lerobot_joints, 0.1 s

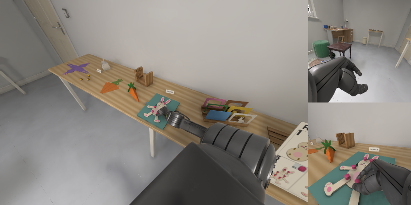R joints -25 42 2 120 -2 -48 110, 442 -360 31, 60 35 -72, 50 -87 0, 4, tips 14 28 105, 13 52 105, 6 37 56, -9 35 49, -18 34 45. L joints -45 42 21 115 20 -24 89, 379 427 19, 56 -43 -71, -61 -79 -1, 14, tips 12 -20 105, 13 -58 105, 6 -37 62, -8 -34 55, -18 -33 50. Torso joints 695. Base. Head -40 46. Camera 112 -52 607, 53 -45 -72, -64 -77 0
{"right_j1.pos": -25.5, "right_j2.pos": 41.8, "right_j3.pos": 2.0, "right_j4.pos": 120.2, "right_j5.pos": -2.0, "right_j6.pos": -47.8, "right_j7.pos": 110.2, "right_grip.pos": 5, "right_thumb_x.pos": 13.9, "right_thumb_y.pos": 28.0, "right_thumb_z.pos": 104.6, "right_index_x.pos": 12.9, "right_index_y.pos": 51.5, "right_index_z.pos": 105.4, "right_middle_x.pos": 5.5, "right_middle_y.pos": 37.2, "right_middle_z.pos": 56.0, "right_ring_x.pos": -8.7, "right_ring_y.pos": 34.8, "right_ring_z.pos": 49.5, "right_little_x.pos": -17.8, "right_little_y.pos": 34.3, "right_little_z.pos": 44.8, "left_j1.pos": -44.7, "left_j2.pos": 42.1, "left_j3.pos": 20.6, "left_j4.pos": 115.1, "left_j5.pos": 19.9, "left_j6.pos": -24.2, "left_j7.pos": 88.9, "left_grip.pos": 18, "left_thumb_x.pos": 12.5, "left_thumb_y.pos": -20.4, "left_thumb_z.pos": 104.5, "left_index_x.pos": 12.7, "left_index_y.pos": -57.9, "left_index_z.pos": 105.3, "left_middle_x.pos": 5.5, "left_middle_y.pos": -36.7, "left_middle_z.pos": 61.9, "left_ring_x.pos": -8.3, "left_ring_y.pos": -33.6, "left_ring_z.pos": 55.4, "left_little_x.pos": -17.6, "left_little_y.pos": -33.1, "left_little_z.pos": 50.1, "t1.pos": 695.4, "forward.pos": 0.0, "left.pos": 0.0, "turn_left.pos": 0.0, "pan.pos": -40.0, "tilt.pos": 46.0}

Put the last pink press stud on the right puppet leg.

{"right_j1.pos": -25.5, "right_j2.pos": 41.9, "right_j3.pos": 2.0, "right_j4.pos": 120.2, "right_j5.pos": -2.0, "right_j6.pos": -47.8, "right_j7.pos": 110.3, "right_grip.pos": 6, "right_thumb_x.pos": 14.2, "right_thumb_y.pos": 27.3, "right_thumb_z.pos": 104.4, "right_index_x.pos": 13.0, "right_index_y.pos": 52.1, "right_index_z.pos": 105.2, "right_middle_x.pos": 5.4, "right_middle_y.pos": 37.3, "right_middle_z.pos": 55.3, "right_ring_x.pos": -8.8, "right_ring_y.pos": 34.8, "right_ring_z.pos": 49.4, "right_little_x.pos": -18.1, "right_little_y.pos": 33.7, "right_little_z.pos": 44.3, "left_j1.pos": -44.7, "left_j2.pos": 42.1, "left_j3.pos": 20.7, "left_j4.pos": 115.1, "left_j5.pos": 19.9, "left_j6.pos": -24.2, "left_j7.pos": 88.9, "left_grip.pos": 18, "left_thumb_x.pos": 12.7, "left_thumb_y.pos": -20.2, "left_thumb_z.pos": 104.5, "left_index_x.pos": 12.4, "left_index_y.pos": -57.2, "left_index_z.pos": 105.2, "left_middle_x.pos": 5.5, "left_middle_y.pos": -37.0, "left_middle_z.pos": 61.4, "left_ring_x.pos": -8.4, "left_ring_y.pos": -33.6, "left_ring_z.pos": 55.5, "left_little_x.pos": -17.5, "left_little_y.pos": -33.0, "left_little_z.pos": 49.9, "t1.pos": 695.4, "forward.pos": 0.0, "left.pos": 0.0, "turn_left.pos": 0.0, "pan.pos": -40.0, "tilt.pos": 46.0}
